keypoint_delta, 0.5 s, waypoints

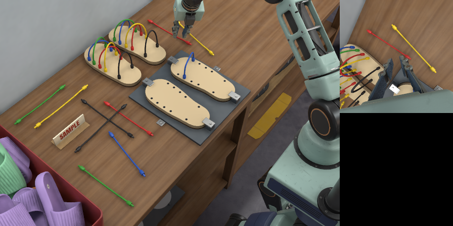R 44 1121 1214, -17 95 25, 98 13 15, 25. Base. Camera 1191, 0 80 60, 100 0 0

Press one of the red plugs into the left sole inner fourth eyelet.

R499551526416418553394409601 B500500500
